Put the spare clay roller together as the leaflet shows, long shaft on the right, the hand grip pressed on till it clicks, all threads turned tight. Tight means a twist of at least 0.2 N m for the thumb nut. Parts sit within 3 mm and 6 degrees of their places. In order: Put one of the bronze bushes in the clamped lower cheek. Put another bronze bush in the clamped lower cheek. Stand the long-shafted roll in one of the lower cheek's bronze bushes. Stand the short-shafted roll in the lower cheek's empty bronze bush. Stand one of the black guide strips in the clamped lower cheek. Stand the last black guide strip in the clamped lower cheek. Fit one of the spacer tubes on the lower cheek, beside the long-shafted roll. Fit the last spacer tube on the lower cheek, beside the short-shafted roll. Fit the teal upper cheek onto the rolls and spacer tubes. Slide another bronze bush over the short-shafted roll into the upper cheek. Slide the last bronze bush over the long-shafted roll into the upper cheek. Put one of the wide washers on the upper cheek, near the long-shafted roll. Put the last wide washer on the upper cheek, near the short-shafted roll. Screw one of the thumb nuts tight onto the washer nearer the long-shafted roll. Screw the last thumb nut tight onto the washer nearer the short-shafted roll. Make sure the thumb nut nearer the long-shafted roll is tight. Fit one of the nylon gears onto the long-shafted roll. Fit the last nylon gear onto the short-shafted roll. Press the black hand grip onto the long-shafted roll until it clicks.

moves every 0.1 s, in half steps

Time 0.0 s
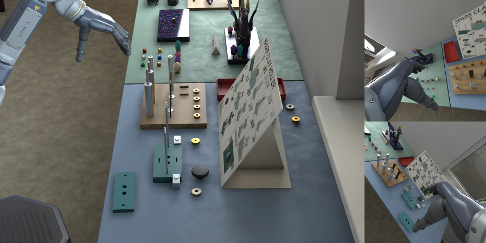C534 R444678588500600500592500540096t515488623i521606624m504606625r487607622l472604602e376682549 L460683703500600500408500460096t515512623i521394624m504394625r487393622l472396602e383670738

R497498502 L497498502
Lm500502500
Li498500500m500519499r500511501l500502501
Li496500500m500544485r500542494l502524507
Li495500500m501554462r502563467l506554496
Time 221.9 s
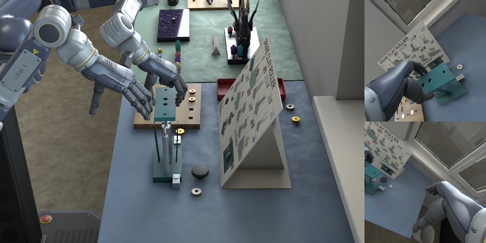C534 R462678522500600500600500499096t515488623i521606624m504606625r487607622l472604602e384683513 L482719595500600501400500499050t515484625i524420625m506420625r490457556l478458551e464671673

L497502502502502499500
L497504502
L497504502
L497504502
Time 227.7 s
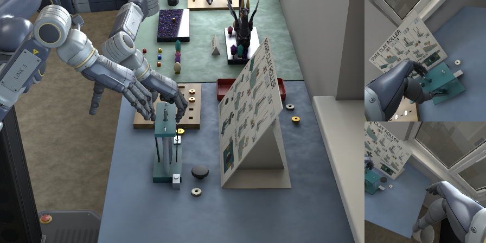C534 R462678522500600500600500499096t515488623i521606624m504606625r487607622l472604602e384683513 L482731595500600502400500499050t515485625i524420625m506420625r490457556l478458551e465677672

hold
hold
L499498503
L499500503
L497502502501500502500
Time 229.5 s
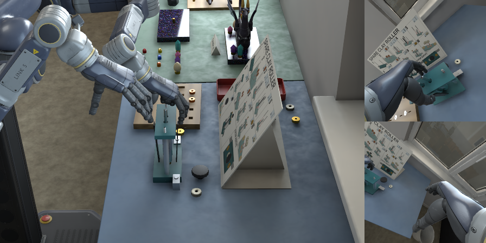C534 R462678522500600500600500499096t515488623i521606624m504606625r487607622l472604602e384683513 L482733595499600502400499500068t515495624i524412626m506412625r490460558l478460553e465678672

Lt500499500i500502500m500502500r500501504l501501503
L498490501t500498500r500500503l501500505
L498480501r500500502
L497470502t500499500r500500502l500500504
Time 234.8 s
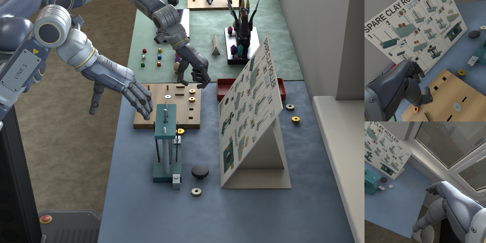C534 R462678522500600500600500499096t515488623i521606624m504606625r487607622l472604602e384683513 L501752666491598482409499541016t517475607i517432608m506456574r490460566l479461560e441691750

L498556569491520501500
L493558546493516500500e463542516
L493548523496508500500e480530505
L496534509
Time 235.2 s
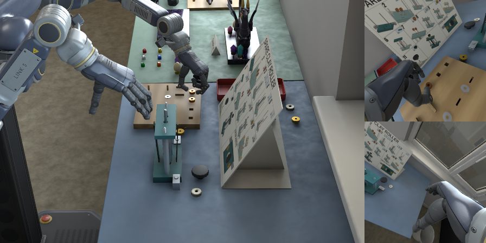C534 R462678522500600500600500499096t515488623i521606624m504606625r487607622l472604602e384683513 L500763674488597478413501549016t517475607i517432608m506456574r490460566l479461560e431700755

L498516501500502500500
hold
hold
hold
hold
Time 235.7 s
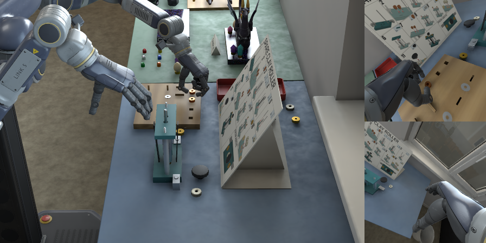C534 R462678522500600500600500499096t515488623i521606624m504606625r487607622l472604602e384683513 L500764674488597478413501550016t517475607i517432608m506456574r490460566l479461560e431701755

L498508501
L498516501
L497520499
L497522499t500496500i500505500
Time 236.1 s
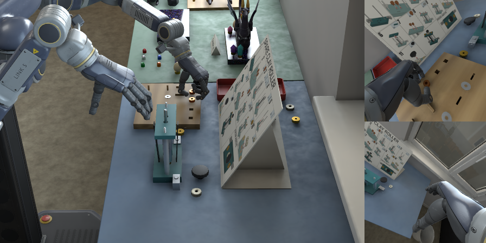C534 R462678522500600500600500499096t515488623i521606624m504606625r487607622l472604602e384683513 L500768674488597478413500550016t517475607i517432608m506456574r490460566l479461560e431703754

L498520501t500495500
L498514501i501505500
L498508501i501506500
Lt501498500
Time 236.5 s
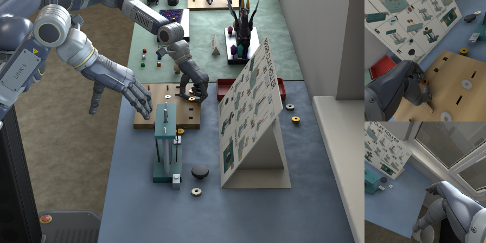C534 R461678522500600500600500499096t515488623i521606624m504606625r487607622l472604602e384683513 L500771674488597478413501550008t517471606i518438608m506456574r490460566l479461560e431705754

Lt500501500i500501499
Lt500500499i500502498m500500499r500500499
Lt500497498i500504497m500500497r500500497l500500497
Lt500495498i501506497l501500497
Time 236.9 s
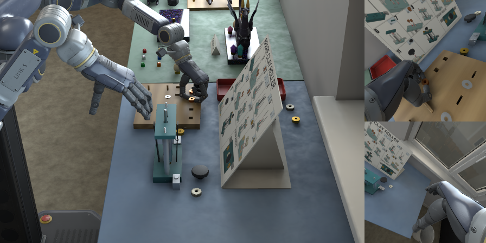C534 R462678522500600500600500499096t515488623i521606624m504606625r487607622l472604602e384683513 L500771674488597478413500550007t518470605i518439607m506456572r490460564l478461558e431705754

L497498502i501505498m500500497r500500497
L497490502t500496499i501507498m500500497r500500497l501499498
L497482499t500497499i501506498m500500497l501500498
L494476490t500499499i501505498m500500497r500500497l500500498e508482502
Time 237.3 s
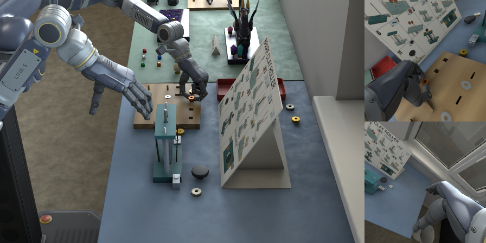C534 R462678522500600500600500499096t515488623i521606624m504606625r487607622l472604602e384683513 L500768674488597478413500550006t518469606i518439608m506456569r490460561l479460555e431704754

L486472478t500500499i501504498m500500497l500500498
L477460455r500499498
L471446438l500499499
L471438426r500498500
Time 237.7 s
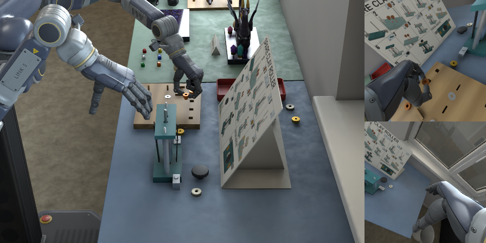C534 R462678522500600500600500499096t515488623i521606624m504606625r487607622l472604602e384683513 L495759663488597478413501550007t518470606i518439608m506456566r490459559l479460553e435700753

L474434422t500498499e548468471
L477432420i500503499r499499500e552468463
L479432419t499499499e554470455
L480434418e556468447
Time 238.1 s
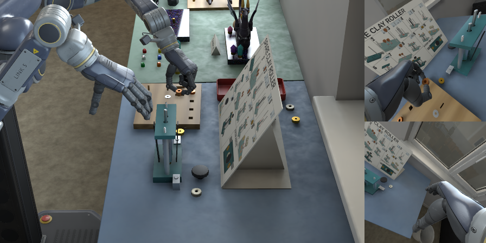C534 R462678522500600500600500499096t515488623i521606624m504606625r487607622l472604602e384683513 L490744645488597478413501550007t517470606i518439608m506456566r490458559l479459553e446693745

L482436417m500500501e557464439
L483438414e554468434
L484442413l500500501e551468426
L485448411e549468419
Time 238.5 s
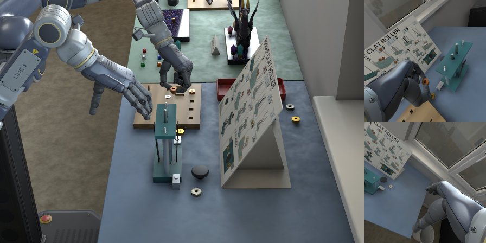C534 R462678522500600500600500499096t515488623i521606624m504606625r487607622l472604602e384683513 L487731625488597478413500550007t517470606i518439608m506456567r490458559l478459554e457685731

Re503500498 L486452408e543472413
L485462406e536472405
L482474406
L482486422
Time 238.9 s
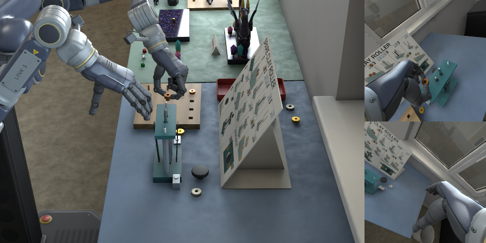C534 R462678522500600500600500499096t515488623i521606624m504606625r487607622l472604602e384683513 L484724604488597478413500550007t517470606i518439608m506456567r490458559l478459554e465679710

L486498443
L491512470
L495516491
L498510501
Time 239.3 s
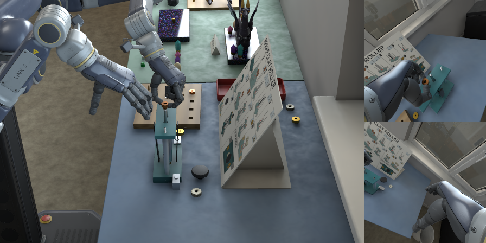C534 R462678522500600500600500499096t515488623i521606624m504606625r487607622l472604602e384683513 L482726598488597478413500550007t517470606i518439608m506456567r490458559l478459554e467681702

hold
hold
L497498502
hold
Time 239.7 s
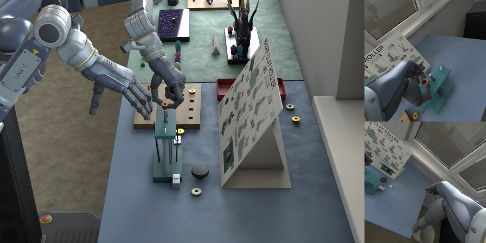C534 R462678522500600500600500499096t515488623i521606624m504606625r487607622l472604602e384683513 L482726598488597478413501550007t517470606i518439608m506456567r490458559l478459554e467681702

hold
hold
L498504504
L499508506
L499514506e500502500
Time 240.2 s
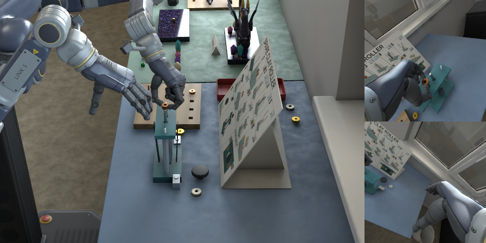C534 R462678522500600500600500499096t515488623i521606624m504606625r487607622l472604602e384683513 L482728598488597478413501550007t517470606i518439608m506456567r490458559l478459554e467681703

L499518503e500500500
L498520501e501508497
L497518502
hold
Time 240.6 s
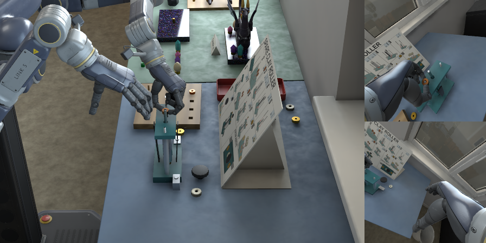C534 R462678522500600500600500499096t515488623i521606624m504606625r487607622l472604602e384683513 L482732598488597478413501550007t517470606i518439608m506456567r490458559l478459554e467683703

hold
L498498501
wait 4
L498500504499500498500
L498502504494500499500
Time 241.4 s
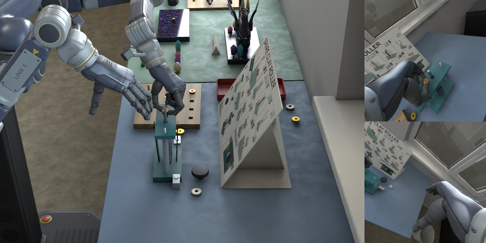C534 R462678522500600500600500499096t515488623i521606624m504606625r487607622l472604602e384683513 L482732598488597478413501550007t517470606i518439608m506456567r490458559l478459554e467683703

L499502503493500500500
L498502501494500499500
L498504501
L497506502
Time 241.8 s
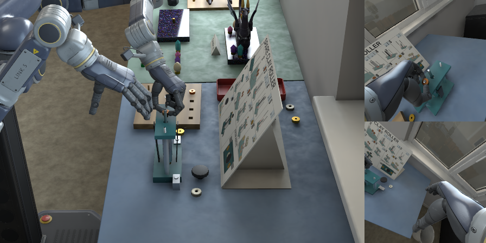C534 R462678522500600500600500499096t515488623i521606624m504606625r487607622l472604602e384683513 L483733598489596474413504550007t517470606i518439608m506456567r490458559l478459554e467685704

hold
hold
L499502503t501499500i501504498l501500500
Lt501498500i501505498m500499499r500500499l501500499
Li501505497m500499498r500500498l501500498
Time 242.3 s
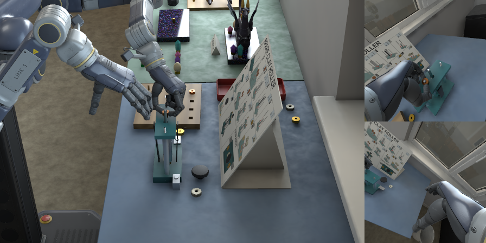C534 R462678522500600500600500499096t515488623i521606624m504606625r487607622l472604602e384683513 L483733598489596474413504550007t518469606i518439608m506456566r490458559l478459553e467685705

Lt500497498i501506497m500500497r500499498l500499498
Lt500496498i501507497m500500497r500499498
L498500501l500499499
L497496502m500499499
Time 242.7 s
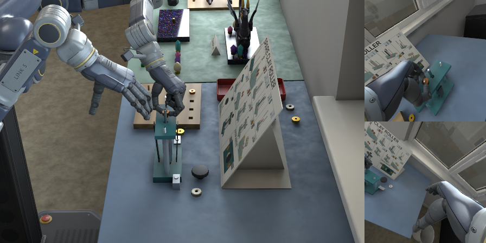C534 R462678522500600500600500499096t515488623i521606624m504606625r487607622l472604602e384683513 L483733598489596474413504550007t518469606i518439608m506456563r490457557l478458551e467685705

hold
Lt499497498i501506497r500500499
Lt499500499i501505498
Li501504498m500501502r500500501l501501501
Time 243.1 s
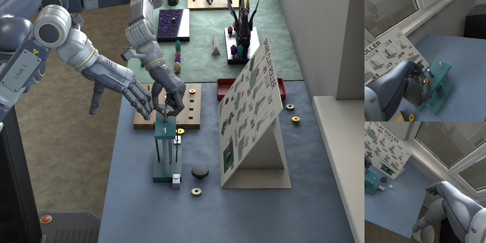C534 R462678522500600500600500499096t515488623i521606624m504606625r487607622l472604602e384683513 L482733598489596474413504550007t517469606i518439608m506455563r490457556l478458551e467685705

L497500502m500501503r500501502l501501502
Lr500501502
Lm500500502
L498500501
hold
L498502501
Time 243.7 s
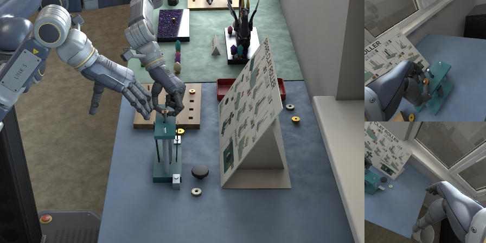C534 R462678522500600500600500499096t515488623i521606624m504606625r487607622l472604602e384683513 L482733598489596474413504550007t517470606i518439608m506456567r490458558l479459553e467685704

L499502503
hold
Lt500498499r500500501
Li501504498m500500499r500499500
L497502502t500497499i501505498m500500498r500499499l500500499
L497504502i501506498m500499497r500499498
Lt500496498i501507497l500499498
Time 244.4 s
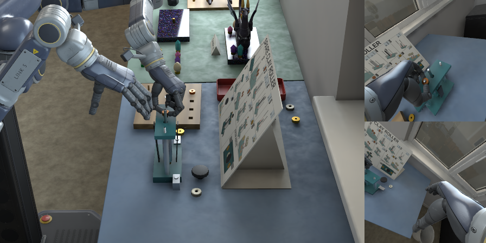C534 R462678522500600500600500499096t515488623i521606624m504606625r487607622l472604602e384683513 L482734598489596474413504550007t518469606i519439608m506455564r490457557l478459552e467686705

Lr500500498
Lm500500499
hold
hold
L498498501
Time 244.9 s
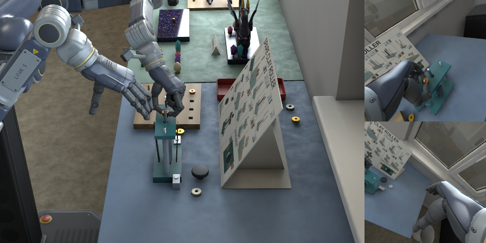C534 R462678522500600500600500499096t515488623i521606624m504606625r487607622l472604602e384683513 L482734598489596474413504550007t518469606i519439608m506455563r490457556l478458551e467686705

L499496503
Lt500498499i501506498
Lt499500499i500504498
L498498501m500501502r500500501l501501501
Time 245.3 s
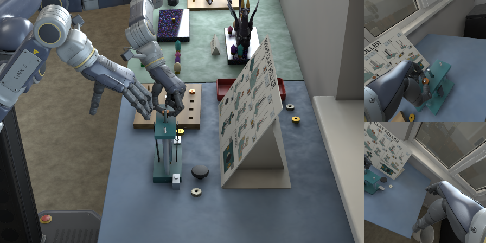C534 R462678522500600500600500499096t515488623i521606624m504606625r487607622l472604602e384683513 L483733598489596474413503550007t518469606i518439608m506455563r490457556l478458551e467686705

Li500504498m500501503r500500502l501501502
L499500503r500501502
Lm500500502r500501502
hold
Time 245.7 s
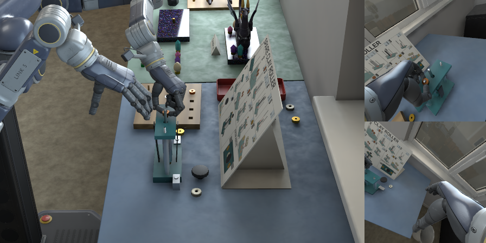C534 R462678522500600500600500499096t515488623i521606624m504606625r487607622l472604602e384683513 L483734598489596474413503550007t517470606i518439608m506456566r490458559l479459553e467686705

L497500502
L496500500
hold
hold
L498500501
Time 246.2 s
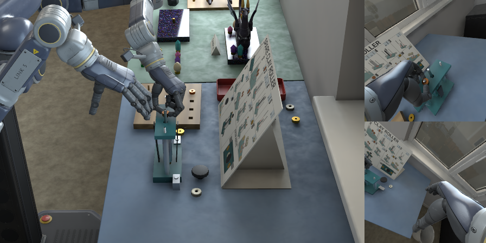C534 R462678522500600500600500499096t515488623i521606624m504606625r487607622l472604602e384683513 L482734598489596474413503550007t517470606i518439608m506456566r490458559l479459553e467686705

hold
L499500503
hold
L499500503
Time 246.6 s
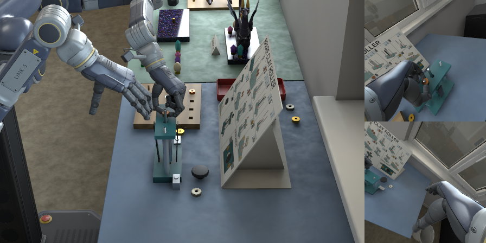C534 R462678522500600500600500499096t515488623i521606624m504606625r487607622l472604602e384683513 L483734598489596474413503550007t517470606i518439608m506456566r490458559l479459553e467686705

hold
L497500502
hold
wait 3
L498502501i500502500
